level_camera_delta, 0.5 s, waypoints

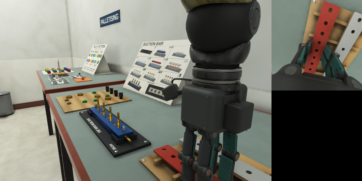R 112 202 253, 0 100 0, 86 0 51, 41. Camera 1019, -1 24 97, 100 2 0

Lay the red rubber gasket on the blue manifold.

R471432538500500500490
